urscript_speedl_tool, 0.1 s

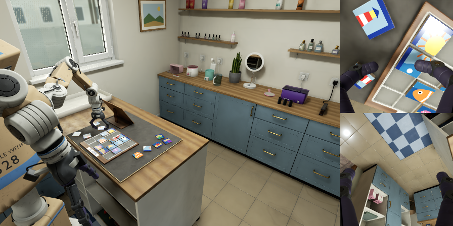R -198 425 353, 28 96 6, -20 0 98, 126, tips 0 -74 146, 0 74 147. L -490 779 1216, 0 100 3, 98 0 -18, 52, tips 0 35 133, 0 -34 134. Base. Camera 1675, 0 47 88, 100 0 0

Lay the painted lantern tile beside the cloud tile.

speedl(in_tool([-0.002, -0.002, 0.003, 0.00, 0.00, 0.00]), a=5) # right
rq_move(0) # right
set_thumb([0.000, 0.000, 0.000]) # right
set_index([0.000, 0.000, 0.000]) # right
speedl(in_tool([0.185, -0.063, 0.045, 0.13, 0.49, -1.06]), a=5) # left
rq_move(148) # left
set_thumb([0.000, 0.000, 0.000]) # left
set_index([0.000, 0.000, 0.000]) # left
set_base([0.000, 0.000, 0.00])
